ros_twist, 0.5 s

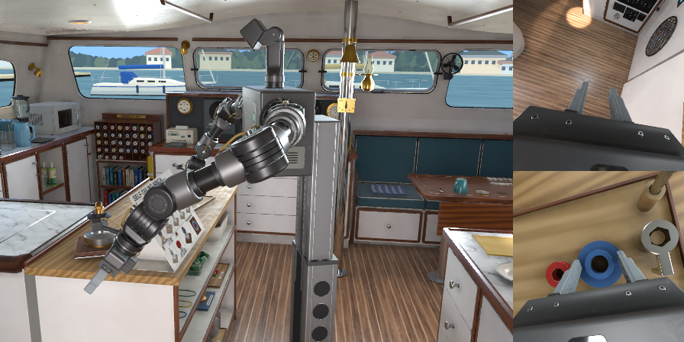R 363 -727 34, 41 -24 -88, -51 -86 0, 66. L 591 499 192, 63 -11 -77, -17 -99 0, 37. Camera 404 1560 707, -18 -96 -23, -98 18 1

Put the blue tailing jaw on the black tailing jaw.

right_twist: {linear: {x: -0.001, y: 0.000, z: 0.004}, angular: {x: 0.00, y: 0.00, z: 0.00}}
right_gripper: {position: 0.038}
left_twist: {linear: {x: 0.000, y: 0.000, z: 0.000}, angular: {x: 0.00, y: 0.00, z: 0.00}}
left_gripper: {position: 0.037}
